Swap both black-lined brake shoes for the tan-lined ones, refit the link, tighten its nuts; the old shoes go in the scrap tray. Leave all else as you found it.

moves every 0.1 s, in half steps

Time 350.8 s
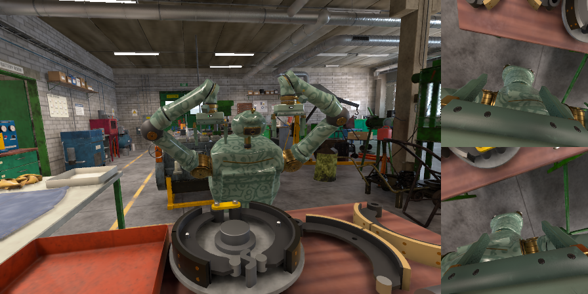C508 R489525457501600500401501490110e428508460 L570520460500600500400500490110e631502476

R501500502 L501500502
R499494502 L499494502
R499484504e498484509 L499484504e499482511
R500470506498500501500e498468517 L500470508498500501500e499466521
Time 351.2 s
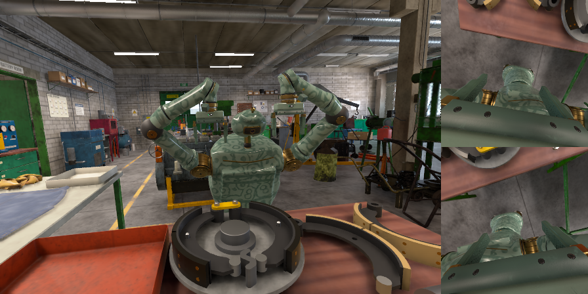C508 R489523457501600500401501490110e428506461 L570518460500600500400500491110e631500477

R500456508e497454528 L501456510e498452530
R500448506e499446533 L500448506e491444536
R499448502e499444535 L499446502e488442534
R499450502e500448531 L501450502498500499500e492446531
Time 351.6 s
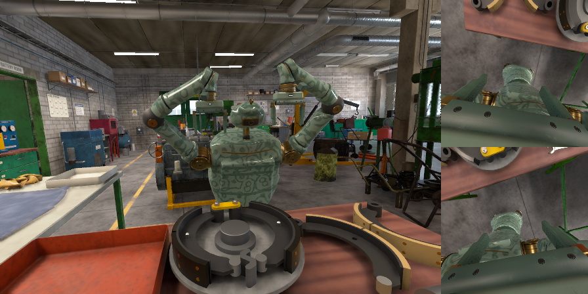C508 R489512458500600499401500490110e428495468 L570507461500600499400500491110e629489484

R501454502e500452525 L502454501e492450525
R501456502e501454520 L501458502e493454520
R500462500e499458519 L500462500e494456518
R500462500e501458518 L500460500e494456518
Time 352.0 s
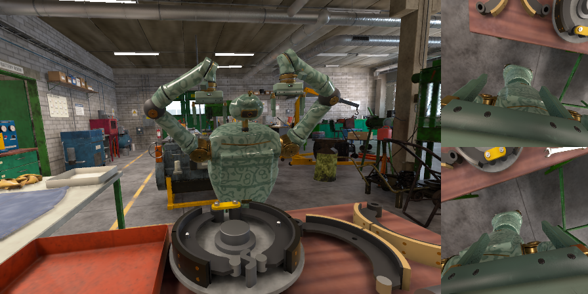C508 R489503458501600499401500490110e428485473 L570498461500600498400500490110e628478489

R500460500e501456518 L500460500e492456517
R500460500e501456518 L500460500e494456516
R500460500e500456516 L500460500e494456516
R500458500e502456516 L500458500e492454517
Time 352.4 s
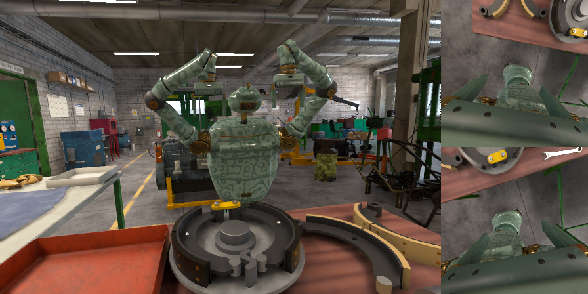C508 R489494458500600499401500489110e429475477 L570490461501600499400500490110e627469493

R499458498e502454516 L501460498502500499500e492454517
R499464498e502456514 L501464498e495456512
R501474496e498462509 L501472496e500464508
R501486496e499478504 L501486496e499478504
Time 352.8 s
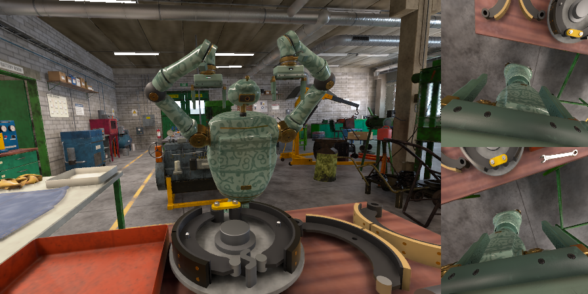C508 R489487457500600499401500489110e429466479 L570483460501600500400501491110e625460496

R501496498502500499500e501494502 L501498498501500502500e501494502
R499500498 L499500498
L500496500500500500500
hold
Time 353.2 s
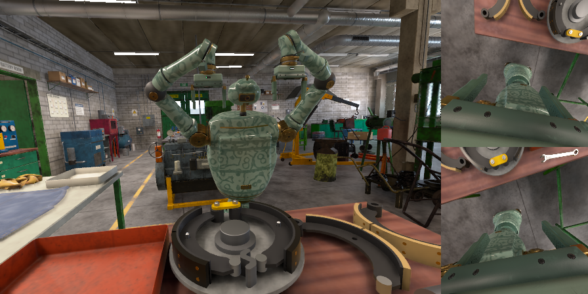C508 R489488457501600501401501489110e429465479 L570483459500600500400500491110e625459496

hold
hold
B503498500
B506496501
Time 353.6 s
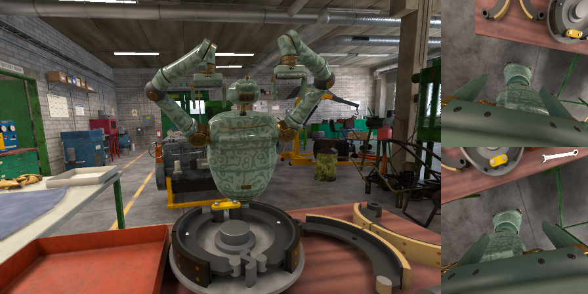C508 R489487456501600500401501489110e429465479 L570483459500600500400500491110e625459496

B509494502
B512492502
B515491502
B518489502
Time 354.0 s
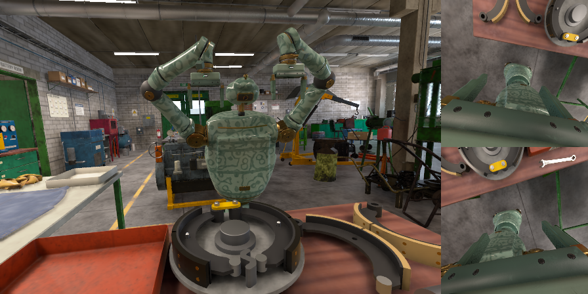C508 R487487450501600500401501489110e427465473 L567483453500600500401500490110e623459491

B520488503
B522486503
B523485503
B524485504
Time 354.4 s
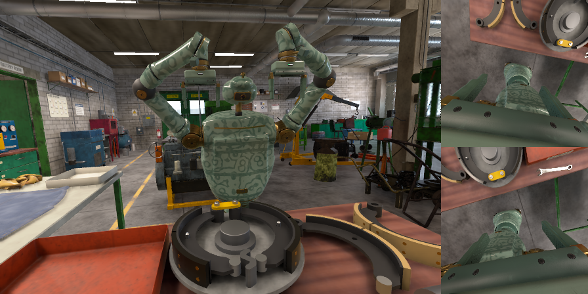C508 R483487440501600500401501488110e422465463 L563483443500600500401500489110e618459482

B525485504
B526484504
B526483504
B526484504
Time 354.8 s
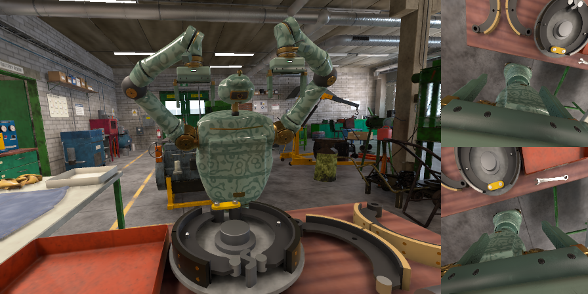C508 R478488427501600500401501487110e418465450 L559483432500600500401500488110e614459472

B525485503
B524485503
B522486503
B520487503
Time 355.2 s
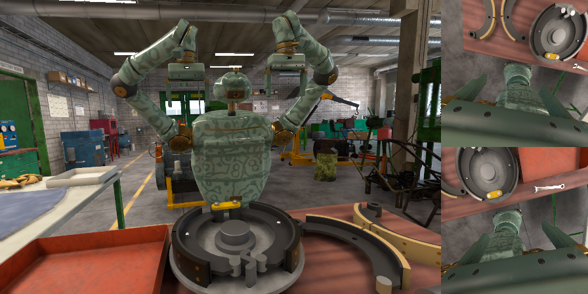C508 R474488416501600500401501486110e414465438 L555483422500600500401500487110e609459462

B518489503
B516490503
B513492502
B510494501
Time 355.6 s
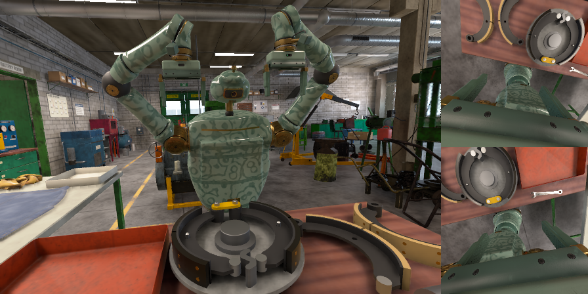C508 R472488409501600500401501485110e411465430 L552483415500600500401500486110e606459455

B507496501
hold
hold
hold
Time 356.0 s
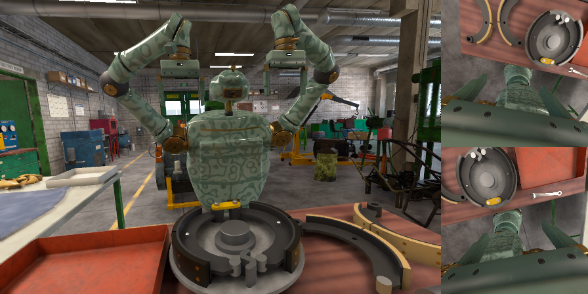C508 R472487408501600500401501485110e410465428 L552483414500600500401500486110e605459453

hold
hold
R502504499500508500500
R502508501500520500495
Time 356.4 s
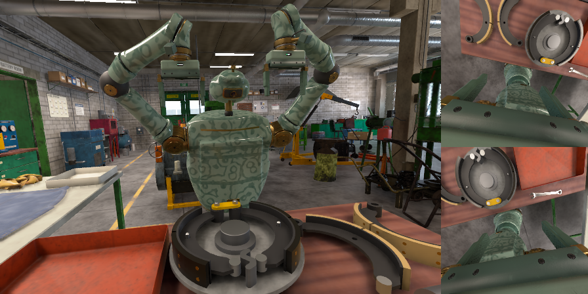C508 R472488408501600500401501489110e410465428 L552483414500600500401500486110e606459453

R506516500500536500500
R508522498500552500495
R511530495500568500500
R511536495498580501494
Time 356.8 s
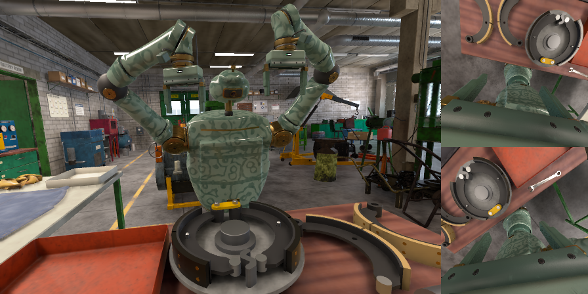C508 R474494407500600500405500531095e410468424 L552483414500600500401500486110e606459453

R514538496498588501500
R514538496499590498495
R514538496499590498500
R513538494500590500495
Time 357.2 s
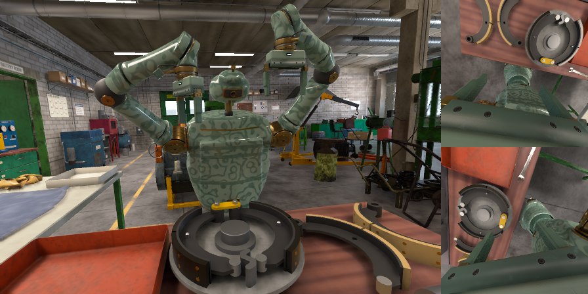C508 R477502406501600500444501583085e411474418 L552483414500600500401500486110e606459453

R514538496500588500500
R515540496500588500495
R514540496500590500500
R513540494498590501495
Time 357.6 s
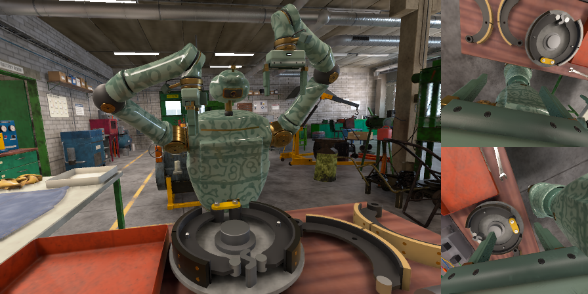C508 R480511404500600500506500600075e412479413 L552483414500600500401500486110e606459453

R514538496498590501500
R514538496499590498495
R514538496499590498500
R513540494500590500495
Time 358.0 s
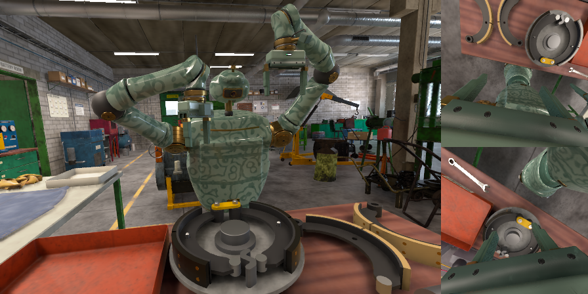C508 R483519403500600500567500575065e414485408 L552483414500600500401500486110e606459453

R514540496500588500500
R515538496498588501495
R514538496500590500500
R514538496500590500495
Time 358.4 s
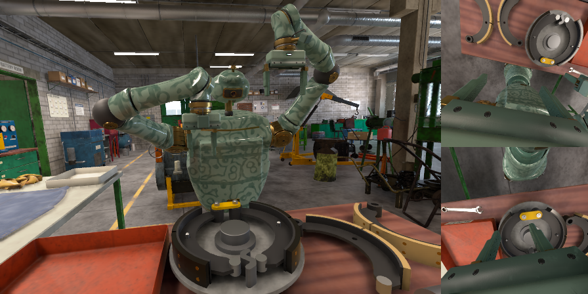C508 R486528402500600500598500518055e416492403 L552483414500600500401500486110e606459453

R514540496500590500500
R514540496498590501495
R514538496498590501500
R513538494499590498495
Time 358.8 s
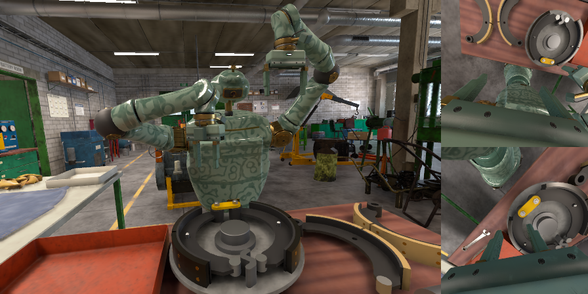C508 R489537401500600500588500453045e419499399 L552483414500600500401500486110e606459453

R513538494499588498500
R514538496500588500495
R515538496500590500500
R515540496498590501495
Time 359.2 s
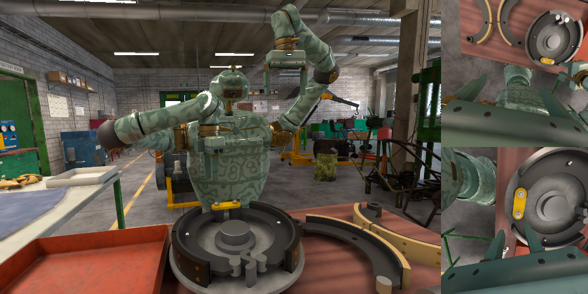C508 R492545399500600500541500409035e422508396 L552483414500600500401500486110e606459453

R514540496498590501500
R514540496500588500495
R514542496500584500500
R512546497500574500500
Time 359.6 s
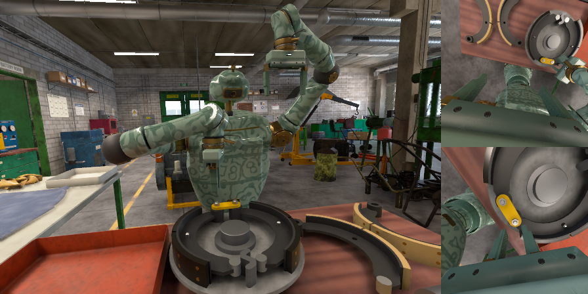C508 R495554398500600500479500402030e425518394 L552483414500600500401500486110e606459453

R506550498499548498500
R502550501499520498500
R501538502
R500524500
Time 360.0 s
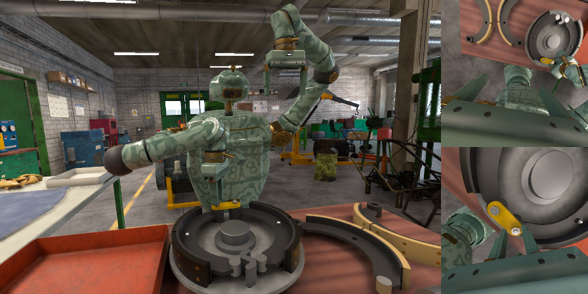C508 R495564398500600500465500406030e425526394 L552483414500600500401500486110e606459453

R500512500500500500500
hold
hold
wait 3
R499496502
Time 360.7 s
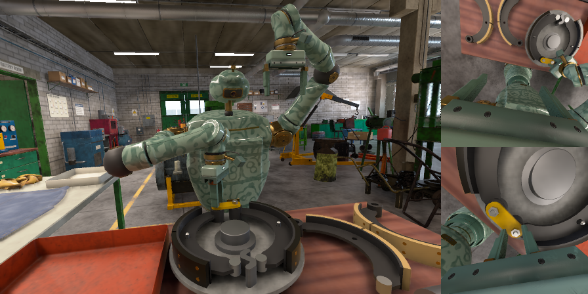C508 R495565398500600500465501406030e425527394 L552483414500600500401500486110e606459453

hold
R501498502
hold
hold
R498502499498500501494
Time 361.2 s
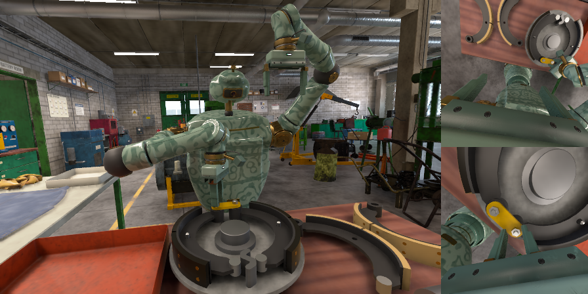C508 R495565398500600500465500406030e425527394 L552483414500600500401500486110e606459453

R495506497498502501470
hold
hold
hold
R499504502500492500500
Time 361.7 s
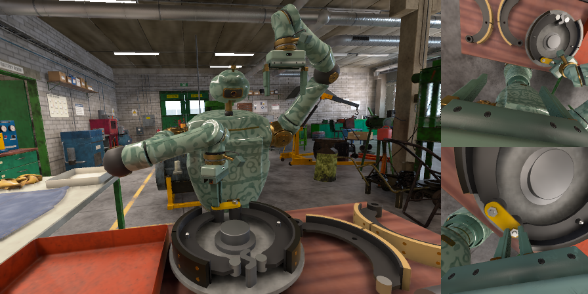C508 R495565398500600499464499407016e425527394 L552483414500600500401500486110e606459453

R499504502501454502500
R498504501501412502500
R498504501501390502500
R498504501501386502500
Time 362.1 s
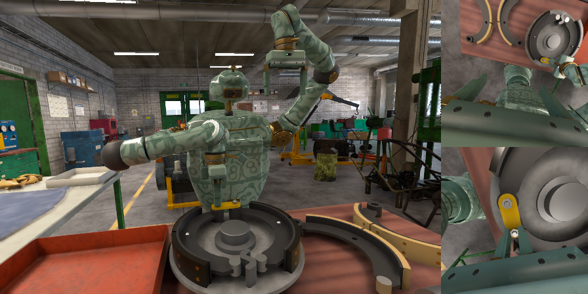C508 R495565398501600499526499404016e424523395 L552483414500600500401500486110e606459453

R498504501501386502500
R498504499501386502500
R498504499501386502500
R498504499499386502500
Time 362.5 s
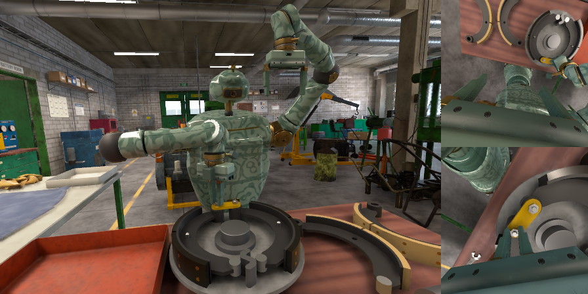C508 R495565398501600500589499455016e423516395 L552483414500600500401500486110e606459453

R498504499499386502500
R499504498499386502500
R499504498499386502500
R499504498499386502500
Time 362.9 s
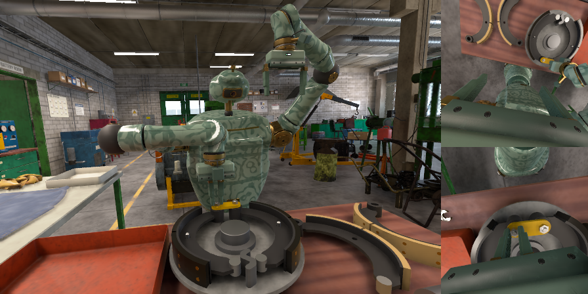C508 R495565398500600500594500535016e422511395 L552483414500600500401500486110e605459453

R499504498501386502500
R499504498501386502500
R501504498500386500500
R501504498500386500500
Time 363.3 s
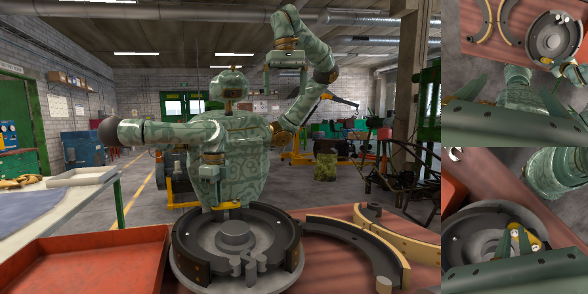C508 R494565398500600500537500593016e422506396 L552483414500600500401500486110e605459453

R502504499500386500500
R502504499500386500500
R502504499500386500500
R502504499500386500500
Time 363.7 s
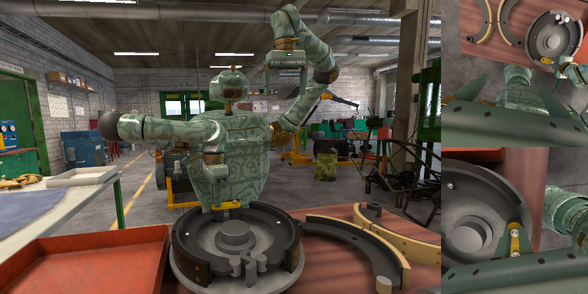C508 R494565398500600500456500590016e423502397 L552483414500600500401500486110e605459453

R502504501501386502500
R501504502501386502500
R501504502500386500500
R501504502500386500500
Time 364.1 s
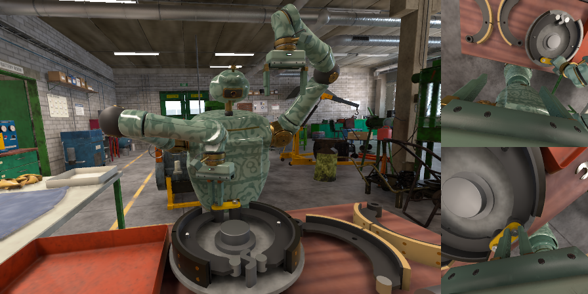C508 R495565397500600500404500528016e423498398 L552483414500600500401500486110e606459453

R501504502501386502500
R499504502501390502500
R499504502501418502500
R499504502501452502510
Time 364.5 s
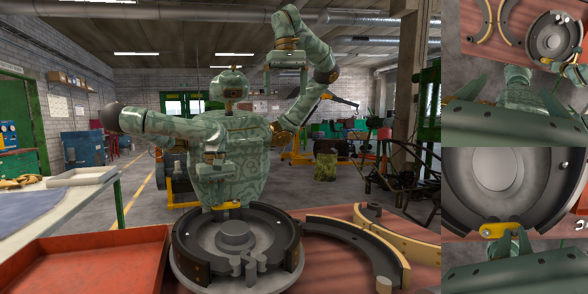C508 R495565397501600500407500463018e424495398 L552483414500600500401500486110e606459453

R499504502501476502500
hold
hold
R498498501500546500500
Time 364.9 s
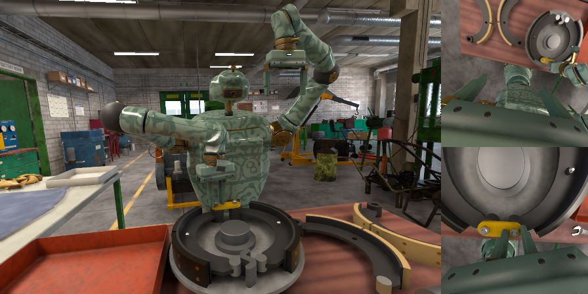C508 R495565398500600500409500459026e424495398 L552483414500600500401500486110e605459453

R498498501500594500500
R501500502498612501500
R501500502498612499500
R501500502499614498500
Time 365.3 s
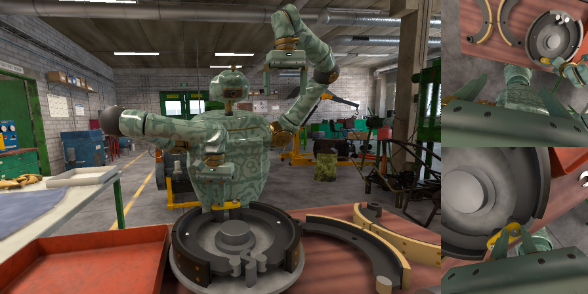C508 R495565398500600499408500539026e424498398 L552483414500600500401500486110e605459453

R501500502499614498500
R500500500500614500500
R500498500500614500500
R500498500500614500500
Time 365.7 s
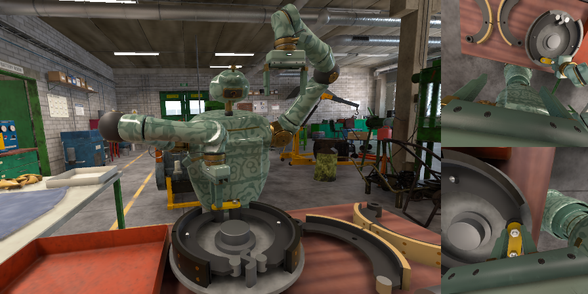C508 R495565397500600500468500595026e423502397 L552483414500600500401500486110e606459453

R501500502498612501500
R501500502498612501500
R501500502499614498500
R500500500499614498500
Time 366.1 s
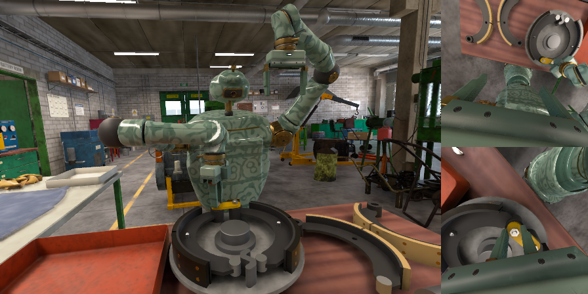C508 R495565398500600500549500587026e423506396 L552483414500600500401500486110e606459453

R498500501500612500500
R500498500498614501500
R501498502498614501500
R501500502500612500500
